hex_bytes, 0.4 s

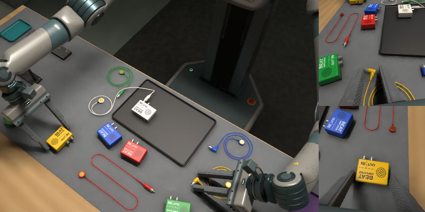R -337 843 418, 38 88 -28, -59 0 -81, 81. L 116 846 270, -71 64 30, 39 0 92, 34. Camera 863, 0 85 53, 100 1 0

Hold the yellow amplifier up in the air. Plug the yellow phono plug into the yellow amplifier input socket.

7FE7FB7FC7F58038078A0800800800800800800FFF
